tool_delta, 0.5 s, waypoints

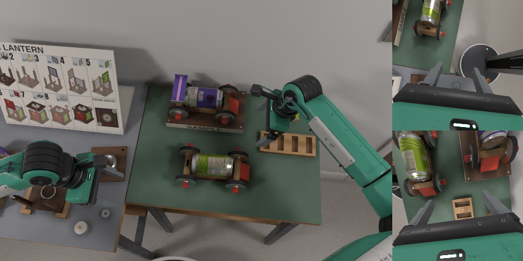R 152 909 433, -34 94 4, 11 0 99, 108. L -236 817 220, 48 88 -4, -9 1 -100, 66. Camera 1046, -4 91 42, 100 4 0

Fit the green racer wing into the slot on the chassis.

R387604499500516501500 L500500500
